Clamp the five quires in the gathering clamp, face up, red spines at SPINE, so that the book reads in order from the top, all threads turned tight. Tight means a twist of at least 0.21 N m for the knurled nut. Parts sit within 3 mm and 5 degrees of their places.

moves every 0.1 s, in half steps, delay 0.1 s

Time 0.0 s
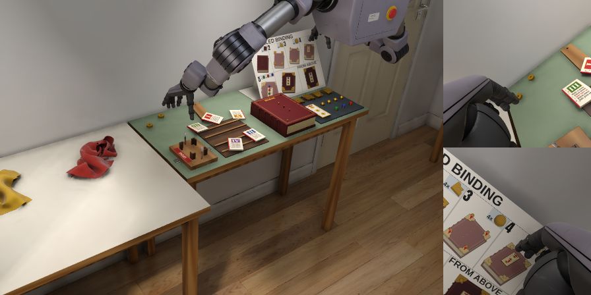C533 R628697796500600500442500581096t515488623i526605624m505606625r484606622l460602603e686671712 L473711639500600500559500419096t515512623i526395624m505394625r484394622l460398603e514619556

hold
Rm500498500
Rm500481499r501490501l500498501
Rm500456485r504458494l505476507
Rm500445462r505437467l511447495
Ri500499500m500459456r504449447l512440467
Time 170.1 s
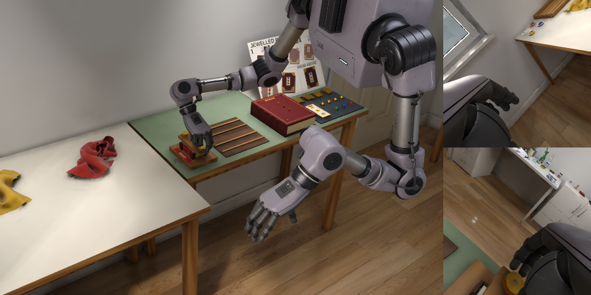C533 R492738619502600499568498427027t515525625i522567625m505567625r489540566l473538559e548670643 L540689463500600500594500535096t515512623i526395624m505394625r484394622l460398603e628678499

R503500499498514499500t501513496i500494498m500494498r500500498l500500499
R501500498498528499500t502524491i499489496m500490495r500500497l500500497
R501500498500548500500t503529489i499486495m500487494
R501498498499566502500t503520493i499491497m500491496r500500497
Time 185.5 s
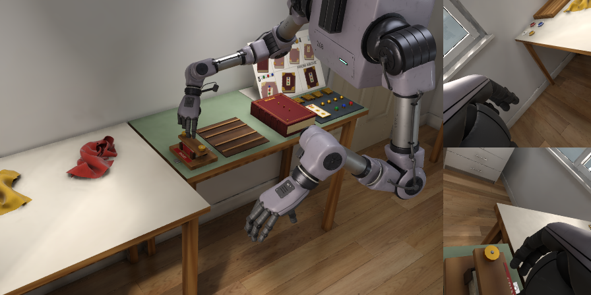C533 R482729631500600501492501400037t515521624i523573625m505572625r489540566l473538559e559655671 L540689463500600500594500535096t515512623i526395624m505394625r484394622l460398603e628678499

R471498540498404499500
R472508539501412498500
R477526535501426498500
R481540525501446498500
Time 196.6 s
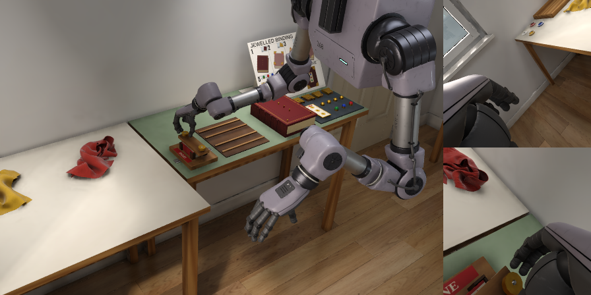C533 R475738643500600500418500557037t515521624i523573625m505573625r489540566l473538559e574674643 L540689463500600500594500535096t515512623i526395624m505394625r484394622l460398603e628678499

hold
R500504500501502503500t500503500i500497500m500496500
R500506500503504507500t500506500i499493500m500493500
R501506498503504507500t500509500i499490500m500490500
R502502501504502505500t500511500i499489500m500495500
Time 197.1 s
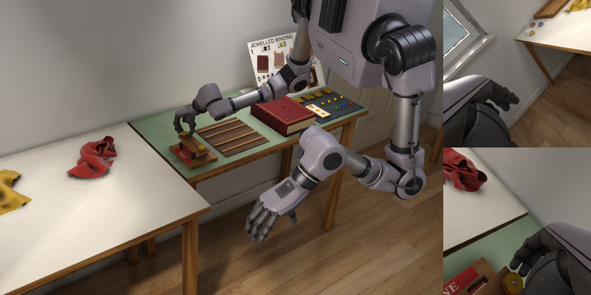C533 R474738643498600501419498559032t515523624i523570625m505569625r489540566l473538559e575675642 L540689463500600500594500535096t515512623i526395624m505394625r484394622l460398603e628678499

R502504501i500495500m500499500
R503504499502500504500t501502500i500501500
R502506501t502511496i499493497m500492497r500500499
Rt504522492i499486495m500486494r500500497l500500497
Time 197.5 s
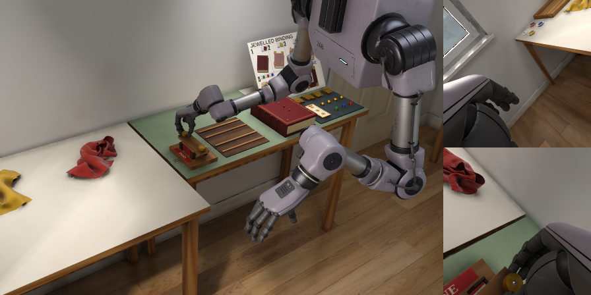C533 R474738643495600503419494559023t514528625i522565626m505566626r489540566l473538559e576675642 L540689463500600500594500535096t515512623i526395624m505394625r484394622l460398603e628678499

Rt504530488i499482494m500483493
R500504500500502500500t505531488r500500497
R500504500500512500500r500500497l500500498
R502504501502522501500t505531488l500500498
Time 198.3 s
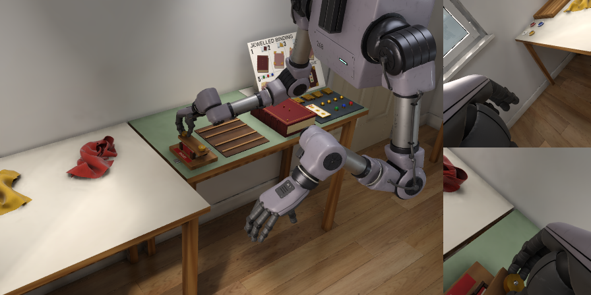C533 R474738643495600504436494576018t509529623i522562625m505563625r489541559l473538554e572677635 L540689463500600500594500535096t515512623i526395624m505394625r484394622l460398603e628678499

R503504502501522498500t511526491i499487495m500487494r500501498l500501498
Rt511525491r500501498
Rt511524492m500489495l500501499
R503504499500502500500m500490496r500501499l500501499
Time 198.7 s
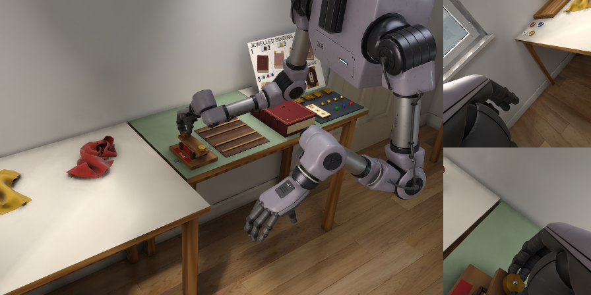C533 R474738643496600505445494583018t510529623i522562625m505562625r488542557l473539552e570678633 L540689463500600500594500535096t515512623i526395624m505394625r484394622l460398603e628678499

R500504500500504500500
R500504500500516500500
R500504500500526500500t512524492
R501504498500520500500
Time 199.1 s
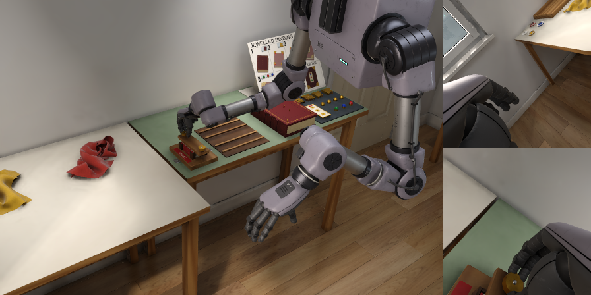C533 R474738643497600505451494587018t510530623i522562625m505562625r488543556l472540551e569678632 L540689463500600500594500535096t515512623i526395624m505394625r484394622l460398603e628678499

hold
hold
R498504499500516500500
R498504499500528500500t513524491i499486495
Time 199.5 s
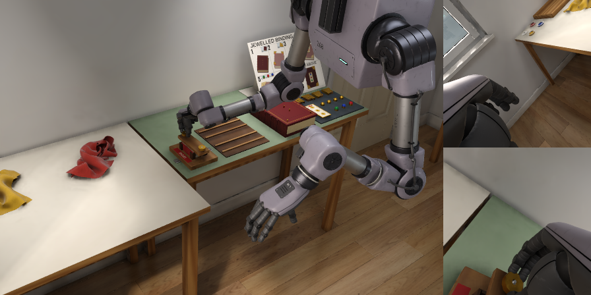C533 R475738643497600505457494590018t510530623i522562625m505562625r488543556l472540551e567678631 L540690463500600500594500535096t515512623i526395624m505394625r484394622l460398603e628678499

R499502497502522501500
hold
Rt515525491
R497502498
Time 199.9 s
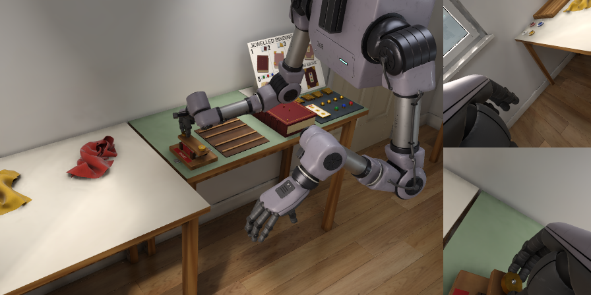C533 R475738643498600506467494594017t510530623i522563625m505561625r488543556l472540551e564678628 L540690463500600500594500535096t515512623i526395624m505394625r484394622l460398603e628678499

Rt511519494i499488496m500492497
R497502498497502501500t504507499i500496499m500497499
R497502498496502499500t500499500i500501500m500501500
R497502498496504499500
R498502499494502498500t501499500i500501500m500501500
R498500499494502498500i500501500m500501500
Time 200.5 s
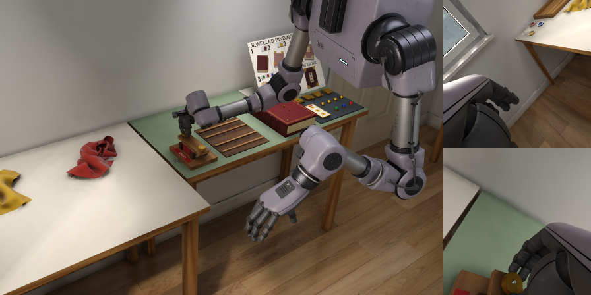C533 R475738643498600504467496594021t509528623i522564625m505563625r488543556l472540551e564678629 L540689463500600500594500535096t515512623i526395624m505394625r484394622l460398603e628678499

R500498500494502498500t501497500i500503500m500502500
R500498500496500499500t503493500i501507500m500508500r500499503l500499502
Rt504492501i501508500m500510500r500498506l500498505
Rt504496501i500505500m500507500r500497507l501498506
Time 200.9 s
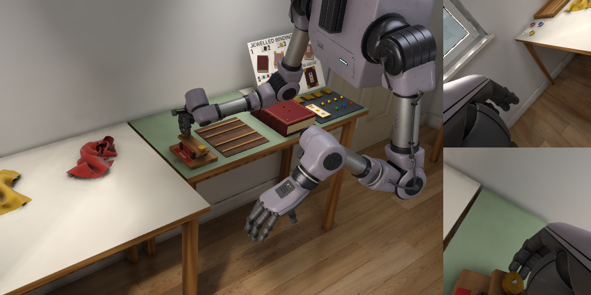C533 R475738643499600500468500595031t511523624i523570625m505569625r488542557l472539552e564678630 L540689463500600500594500535096t515512623i526395624m505394625r484394622l460398603e628678499

R498500499m500502500r500499506l500499505
R498498499t502501500r500500504l500500504
R500484500
R504468498500496500500t501500500
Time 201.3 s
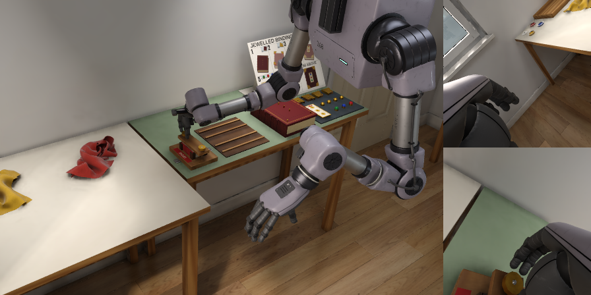C533 R474738643499600500468500595037t514521624i523573625m505573625r489540565l473538559e564678631 L540689463500600500594500535096t515512623i526395624m505394625r484394622l460398603e628678499

R514454483500480500500r500500501
R528450461500458500500
R544466441501432498500
R553486425501414498500
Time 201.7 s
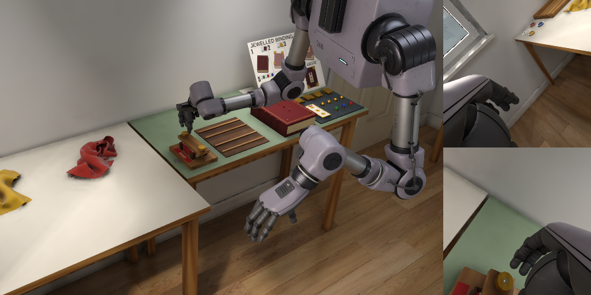C533 R478728638499600500448500586037t515521624i523573625m505573625r489540566l473538559e575678633 L540689463500600500594500535096t515512623i526395624m505394625r484394622l460398603e628678499

R557504418500408500500
R554514419498410499500
R542534441498432499500
R523550465497460501500
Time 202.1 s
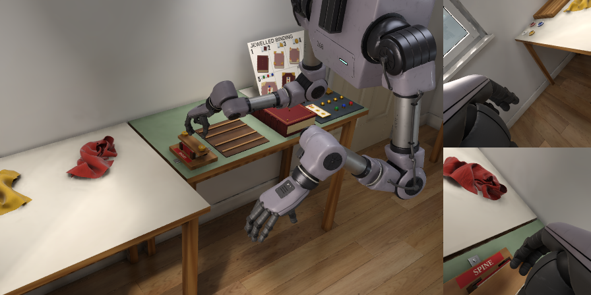C533 R490729621501600501408500538037t515521624i523573625m505573625r489540566l473538559e593676630 L540689463500600500594500535096t515512623i526395624m505394625r484394622l460398603e628678499

R510546485497484501500
R503532495
R500516500
hold
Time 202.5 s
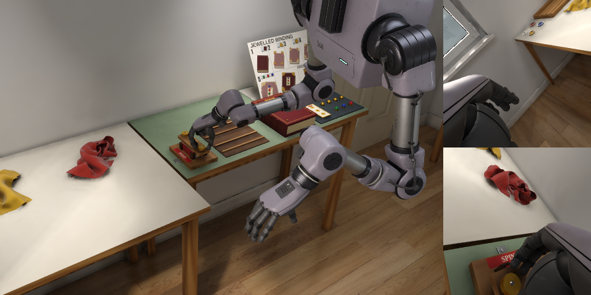C533 R492737619500600500404500528037t515521624i523573625m505573625r489540566l473538559e594676629 L540689463500600500594500535096t515512623i526395624m505394625r484394622l460398603e628678499

hold
R500502500502502504500t500502500i500498500m500498500
R501502498503502507500t500505500i499495500m500495500
R502502497502502508500t500508500i499491500m500492500
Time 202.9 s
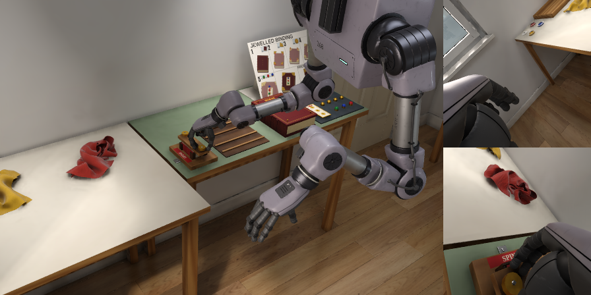C533 R492738619499600500404499528036t515521624i523573625m505573625r489540566l473538559e594676629 L540689463500600500594500535096t515512623i526395624m505394625r484394622l460398603e628678499

R501502498t500510500i499490500m500490500
R500502500501500506500t500503500i500498500m500499500
Rt501512497i500495498m500496498r500500498l500500499
Rt503524491i499490496m500492495r500500497l500500497
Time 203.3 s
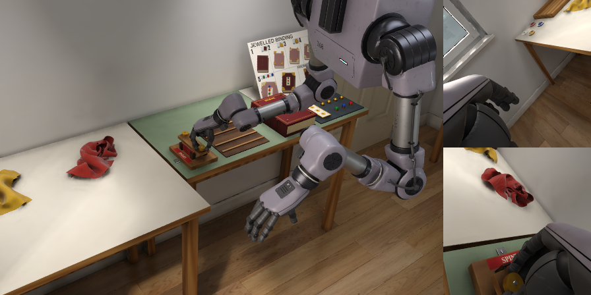C533 R492738618495600501404495529023t515527625i522564626m505564626r489540566l473538559e596675628 L540689463500600500594500535096t515512623i526395624m505394625r484394622l460398603e628678499

Rt503530488i499486495m500487494
Ri499486495r500500497
R497500501502502501500t504529488i499483494m500486495r500500497l500500498
R497500501502512501500t504529488l500500498
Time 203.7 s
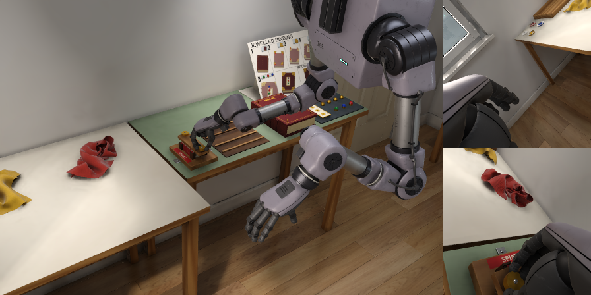C533 R492738618494600502404494529019t515530624i522565625m505564624r489541563l473538556e596675628 L540689463500600500594500535096t515512623i526395624m505394625r484394622l460398603e628678499

R497500501499522502500r500500497l500500498
R497500501499532502500l500501498
R497500501500536500500
R497500501500538500500i499484495r500501498l500501498
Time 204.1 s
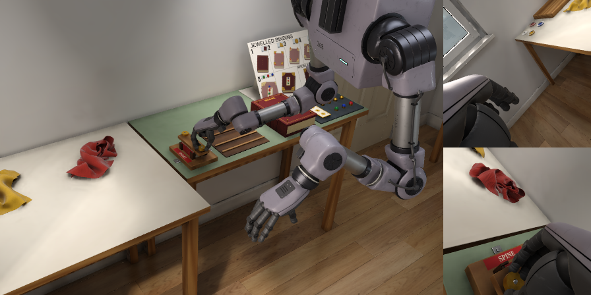C533 R492738618494600502411494545019t514530624i522564625m505563625r489541559l473539554e595677622 L540689463500600500594500535096t515512623i526395624m505394625r484394622l460398603e628678499

R497500501500534500500
R499500502502520501500
Rt508529488i499486495m500487494r500501498l500501498
hold
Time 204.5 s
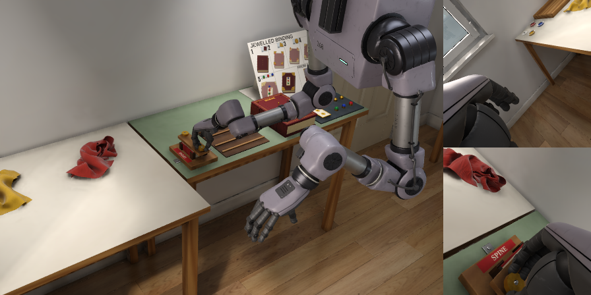C533 R492738618494600504421493561018t511530624i522563625m505563625r488542557l472539552e593678618 L540689463500600500594500535096t515512623i526395624m505394625r484394622l460398603e628678499

Rt509528489i499487495m500488494r500501499
R499500502500504500500m500488495
R499500502500516500500t509528490
R499500502500524500500t510529489
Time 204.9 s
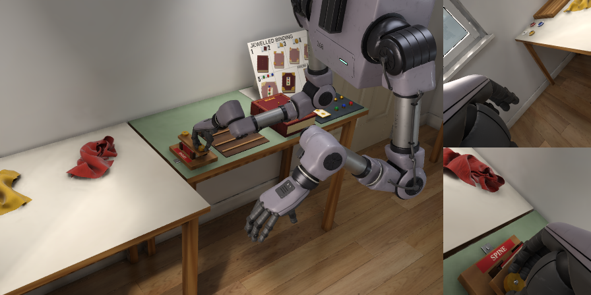C533 R492738618494600504421493562019t511530624i522563625m505563625r488543556l472540550e593678618 L540689463500600500594500535096t515512623i526395624m505394625r484394622l460398603e628678499

R499500502501520498500
hold
hold
R502500504500500500500t504527489i499489496m500487494
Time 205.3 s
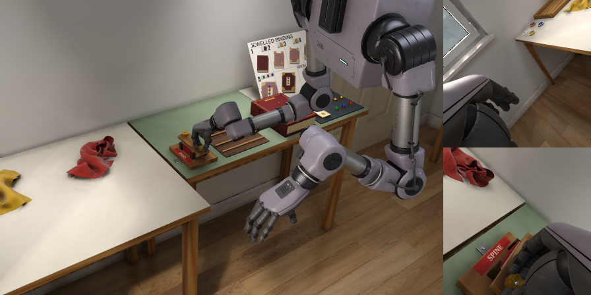C533 R491738618496600504429494570017t517531624i522562624m505564625r488543556l472540550e590678615 L540689462500600500594500535096t515512623i526395624m505394625r484394622l460398603e628678499

R502500504500502500500
R502500504500514500500
R502500504500524500500
R502500504500520500500
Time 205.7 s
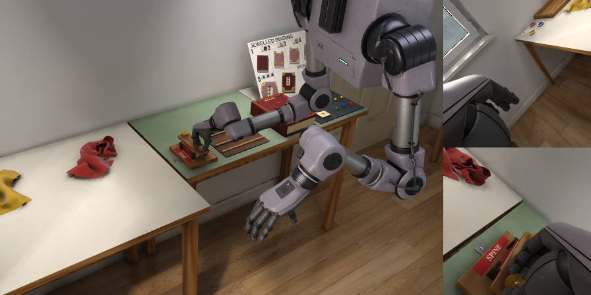C533 R491738618496600504434494575017t516531624i522562624m505564625r488543556l472540550e590679615 L540689463500600500594500535096t515512623i526395624m505394625r484394622l460398603e628678499

hold
hold
Rt503521493i499492498m500489496
R504500505499500497500t501507498i500497499m500496499
R503500507498500496500t500499500i500501500m500501500
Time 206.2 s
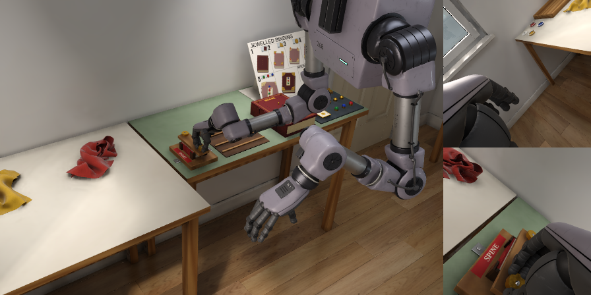C533 R491738618496600504438494578017t515531624i522561624m505565625r488543556l472540550e588679613 L540689462500600500594500535096t515512623i526395624m505394625r484394622l460398603e628678499

R503500507496502495500
R504498505494502494500i500501500m500501500
R503496502493500496500t500501500i500501500m500501500
Rt500498500i500502500m500503500
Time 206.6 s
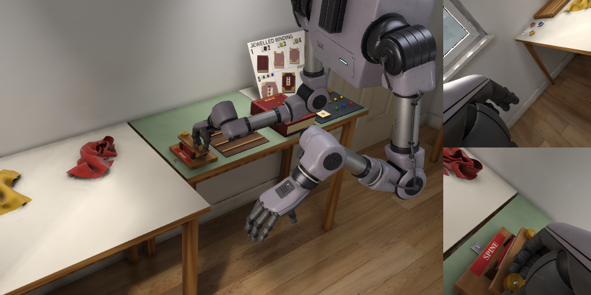C533 R492738618499600501439498579022t516528624i522564625m505566625r488543556l472540550e587679614 L540689463500600500594500535096t515512623i526395624m505394625r484394622l460398603e628678499

Rt499493500i501507500m500506500r500499503l500499503
R500500500t499491500i501509500m500506500r500498506l500499504
Rt499495500i501508500r500497507l500499504
R498498499i500503500r500499506l500499505
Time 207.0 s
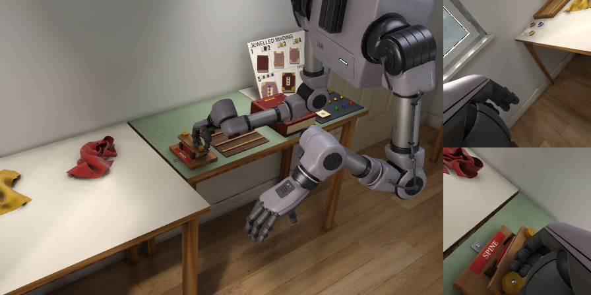C533 R492738619500600500438500579034t515522624i523570625m505571625r488541559l472539553e587679615 L540689463500600500594500535096t515512623i526395624m505394625r484394622l460398603e628678499

R500484500r500500504l500499504
R502466501i500499500r500500503l500499504
R514446500501500498500
R529432496
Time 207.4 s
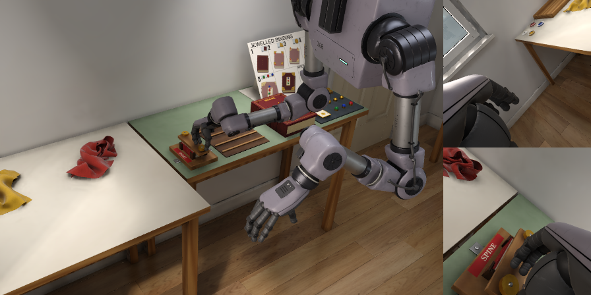C533 R492733619500600500438500579038t515520624i523573625m505573625r489540565l473538559e589679615 L540689463500600500594500535096t515512623i526395624m505394625r484394622l460398603e628678499

R544430491
R550434490
R543448493
R529466496
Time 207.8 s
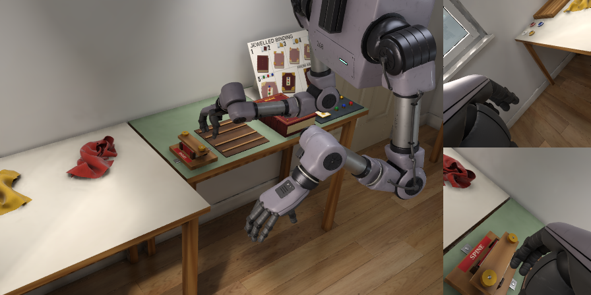C533 R501718617500600500438500579037t515521624i523573625m505573625r489540566l473538559e598676610 L540689463500600500594500535096t515512623i526395624m505394625r484394622l460398603e628678499

R514484497
hold
R500500500
hold
